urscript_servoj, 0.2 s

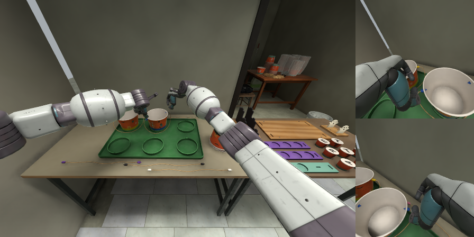R joints 96 5 -45 43 56 -57 10, 1032 71 958, -3 34 -94, 94 32 9, 10, tips 24 36 133, 26 80 135, 9 54 90. L joints 110 42 -91 93 39 -81 111, 906 241 962, 28 -10 -95, -65 -76 -11, 10, tips 23 -36 133, 26 -80 135, 9 -54 90. Torso joints 440. Base. Head 0 35. Camera 223 1 1412, 82 0 -57, 0 -100 0
servoj([1.6798, 0.0804, -0.7783, 0.7516, 0.9820, -0.9883, 0.1663]) # right
rq_move(233) # right
set_thumb([0.024, 0.036, 0.133]) # right
set_index([0.026, 0.080, 0.135]) # right
set_middle([0.009, 0.054, 0.090]) # right
servoj([1.9283, 0.7369, -1.5887, 1.6169, 0.6735, -1.4080, 1.9376]) # left
rq_move(233) # left
set_thumb([0.023, -0.036, 0.133]) # left
set_index([0.026, -0.080, 0.135]) # left
set_middle([0.009, -0.054, 0.090]) # left
set_torso([0.440])
set_base([0.000, 0.000, 0.0000])
set_head([0.0017, 0.6101])

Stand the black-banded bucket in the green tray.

servoj([1.7033, 0.0978, -0.7747, 0.7909, 0.9852, -1.0374, 0.1932]) # right
rq_move(234) # right
set_middle([0.009, 0.054, 0.092]) # right
servoj([1.9622, 0.7459, -1.5668, 1.6429, 0.7099, -1.4509, 1.9121]) # left
rq_move(234) # left
set_thumb([0.024, -0.037, 0.133]) # left
set_index([0.025, -0.080, 0.135]) # left
set_middle([0.009, -0.054, 0.093]) # left
